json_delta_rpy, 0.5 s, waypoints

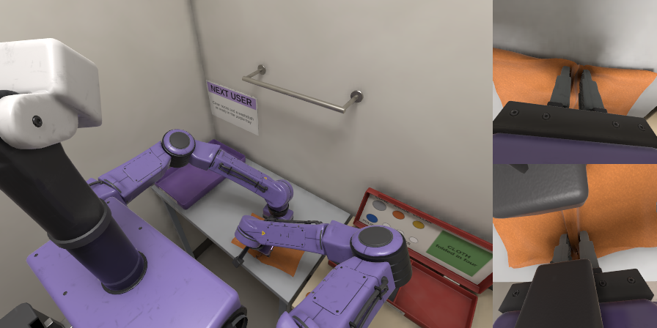R 396 -14 817, 30 1 -95, 5 -100 0, 18. L 489 -11 814, 0 0 -100, 5 -100 0, 18. Base. Camera 34 -278 1638, 56 48 -68, 60 -80 -7

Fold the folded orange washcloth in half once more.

{"right": {"position": {"x": 1.3, "y": -5.9, "z": 12.0}, "rotation": {"roll": -0.3, "pitch": 0.4, "yaw": -0.5}, "grip": 0.05}, "left": {"position": {"x": 1.1, "y": -4.3, "z": 14.0}, "rotation": {"roll": 0.2, "pitch": -0.1, "yaw": 0.0}, "grip": 0.04}, "base": {"forward": 0.2, "left": 0.0, "turn_left": 0.0}}
